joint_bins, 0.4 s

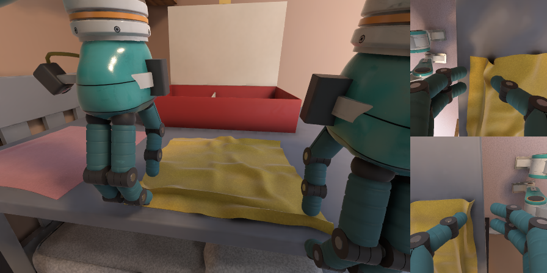R joints 118 55 -96 140 -103 70 114, 332 -79 823, 11 5 -99, -99 3 -11, 29, tips 0 -24 146, 12 23 147, -12 23 147. L joints 86 55 -58 135 -102 99 94, 362 112 835, 7 -1 -100, 100 -1 7, 30, tips 0 24 146, 12 -23 147, -12 -23 147. Torso joints 399. Base. Head 8 22. Camera 190 13 963, 92 13 -37, 14 -99 0

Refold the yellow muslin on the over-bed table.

137 133 138 133 145 133 126 59 128 128 128 128 128 128 128 128 128 135 129 135 128 140 133 129 61 128 128 128 128 128 128 128 128 128 128 128 128 128 128 128
